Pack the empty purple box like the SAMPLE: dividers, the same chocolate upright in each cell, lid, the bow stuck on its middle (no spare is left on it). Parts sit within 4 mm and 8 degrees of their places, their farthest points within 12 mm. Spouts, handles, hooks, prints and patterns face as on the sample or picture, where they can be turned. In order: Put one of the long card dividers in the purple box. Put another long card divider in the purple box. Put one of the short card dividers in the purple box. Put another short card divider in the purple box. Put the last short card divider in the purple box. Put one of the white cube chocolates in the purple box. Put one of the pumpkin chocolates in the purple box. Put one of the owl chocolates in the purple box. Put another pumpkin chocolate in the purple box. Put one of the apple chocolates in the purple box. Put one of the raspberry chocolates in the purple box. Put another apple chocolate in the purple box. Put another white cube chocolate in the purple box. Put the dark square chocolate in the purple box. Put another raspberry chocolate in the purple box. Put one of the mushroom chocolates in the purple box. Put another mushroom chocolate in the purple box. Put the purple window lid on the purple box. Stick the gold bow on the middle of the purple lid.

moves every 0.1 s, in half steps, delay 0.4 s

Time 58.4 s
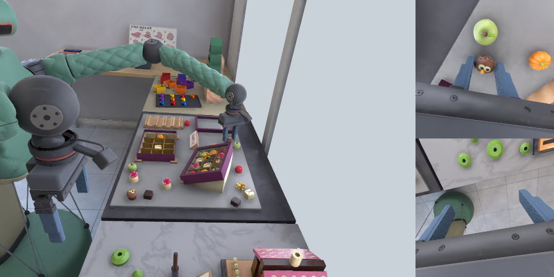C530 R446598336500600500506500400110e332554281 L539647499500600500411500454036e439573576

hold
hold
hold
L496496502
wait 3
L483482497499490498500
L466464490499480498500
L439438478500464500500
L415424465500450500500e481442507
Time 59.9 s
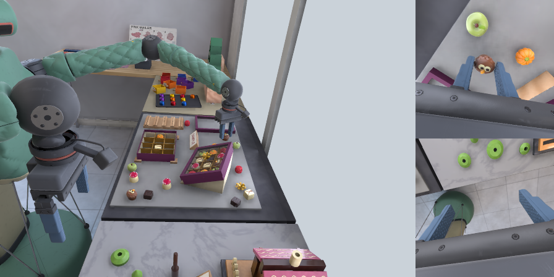C530 R447598336500600500506500400110e332554281 L533640496500600500419500442035e437567579

L377502450499422503500e485458492
L379508451498424501500e487458486
L384518451498428501500
L395526457498436501500
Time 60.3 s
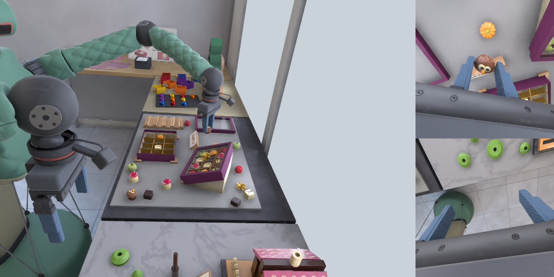C530 R446598336500600500506500400110e332554281 L510630487501600500455501411035e430553583

L421526469501452502500
L451518481501470502500
L477510493
L491502500498496501500
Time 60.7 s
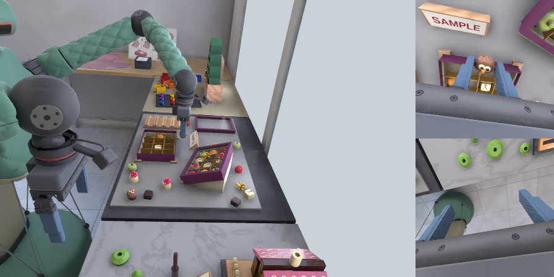C530 R446598336500600500506500400110e332554282 L486632476501600500507500400035e425542583

hold
hold
L498510501
L500524500500502500500
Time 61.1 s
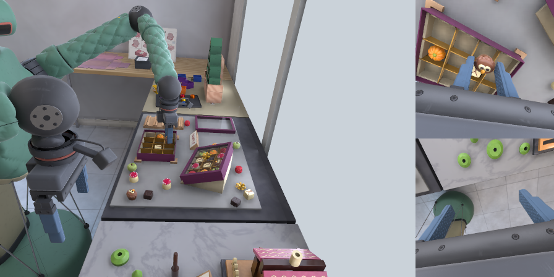C530 R446598336500600500506500400110e333554282 L474636471501600501531500405035e424539580

L501532502
L499530503e515516486
L498520501
L496510502500500500504
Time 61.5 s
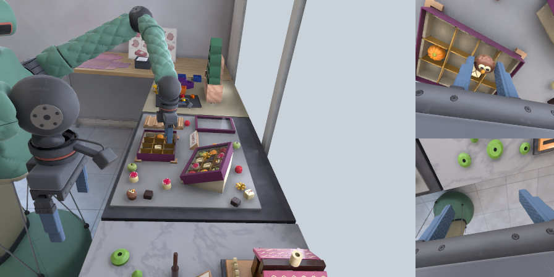C530 R446598336500600500506500400110e332554282 L474637471500600500531500405035e424539581

hold
hold
L498498501
hold
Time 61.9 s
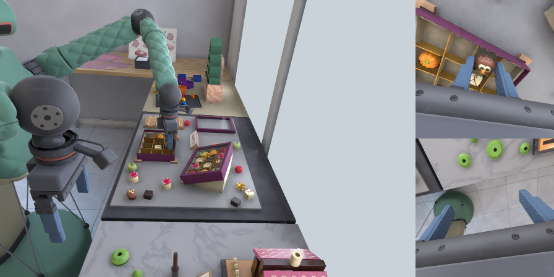C530 R447598336500600500506500400110e332554282 L475643471500600500531500405035e426542579

hold
hold
hold
hold
hold
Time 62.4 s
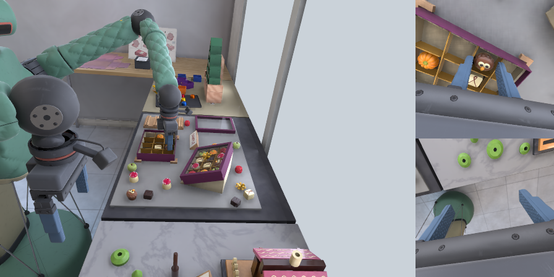C530 R446598336500600500506500400110e332554282 L474644471500600500531500405039e427542579

L498482501
L501468502
L516468506
L536478511499498498500
L574488520500494500500
L602494529500492500500
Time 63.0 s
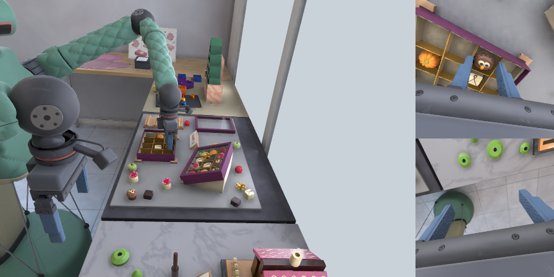C530 R447598336500600500506500400110e332554282 L474642471500600500531500405039e426542579

L625498534500490500500e531538472
L631500533499490498500e534540464
L628504532499490498500e537546458
L615510532499492498500e537548458
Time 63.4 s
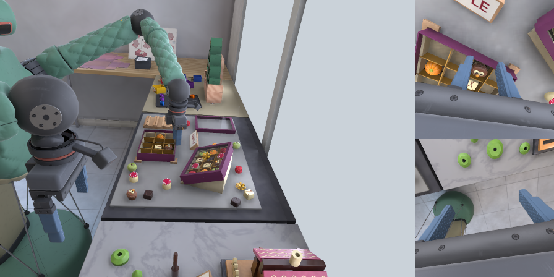C530 R446598336500600500506500400110e332554282 L485638474500600500533500406039e426542580

L587510525499494498500
L559508516501496497500
L526504508
hold
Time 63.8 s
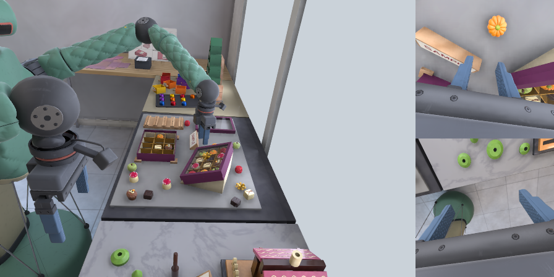C530 R447598336500600500506500400110e332554282 L512640480499600500540500408039e432549575

hold
L497496504
hold
hold
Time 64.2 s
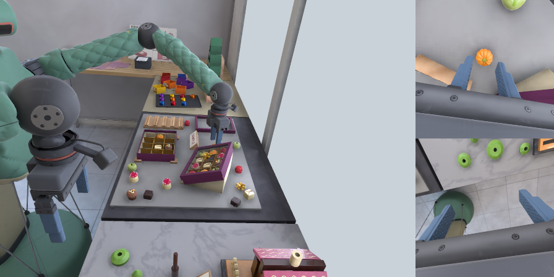C530 R447598336500600500506500400110e332554282 L523642483500600500542500409039e435554571

L498498501
L499498503
hold
hold
hold
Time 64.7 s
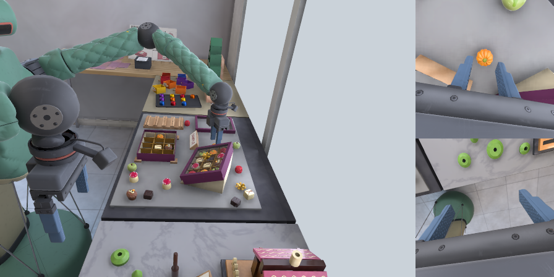C530 R446598336500600500506500400110e332554282 L523642483500600500542500409039e435554571

L498506501
L496518502498498501500
L496524502
L496524502500500500500
L498516501
L498508501500500500490
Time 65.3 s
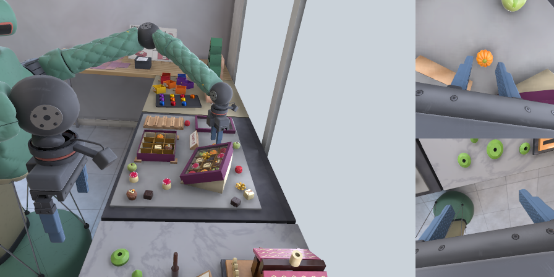C530 R446598336500600500506500400110e332554282 L523642483500600500542500409039e436554571

hold
L498496501
hold
hold
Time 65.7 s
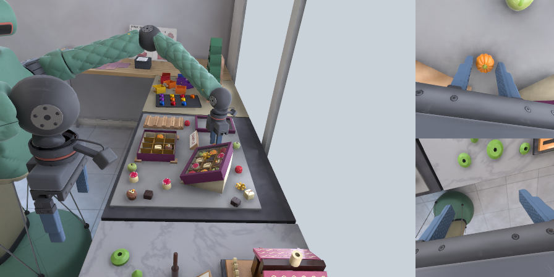C530 R447598336500600500506500400110e332554282 L523647483500600500542500409039e436557571

L497496504
hold
hold
L498496501
hold
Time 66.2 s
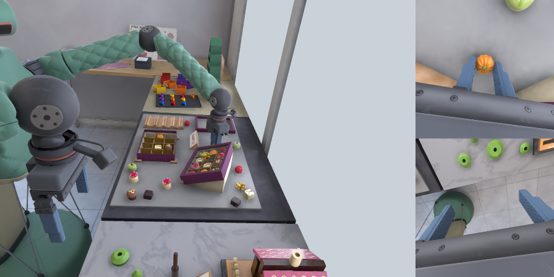C530 R446598336500600500506500400110e332554282 L523648483500600500542500409030e437557571

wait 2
L488482497500512500500
L474464492500526500500
L452438483499550498500
L432424475500572500500
L416426469500590500500e486480513
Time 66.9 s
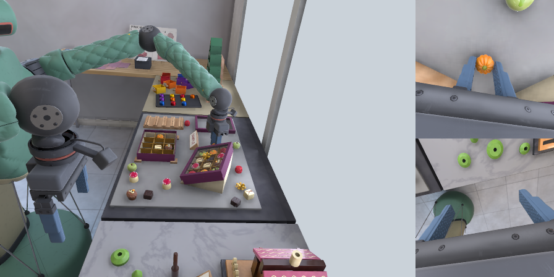C530 R446598336500600500506500400110e332554282 L523647483500600500542500409030e437557571

L409450468500600500500e491490513
L406474465500604500500e495504513
L410490465500602500500e503516510
L408498464501604502500e507522505
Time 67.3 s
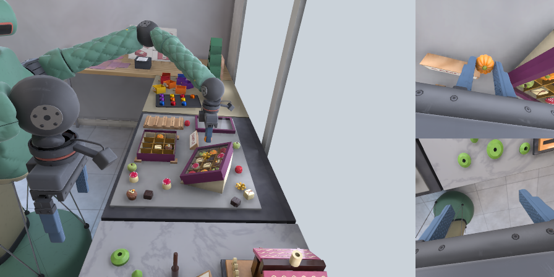C530 R446598336500600500506500400110e332554281 L512635479500600500503500400030e433553575

L406500465501604502500e508522503
L406504465498602501500e510524502
L408512466498600501500e513528498
L414520468500594500500e516532492
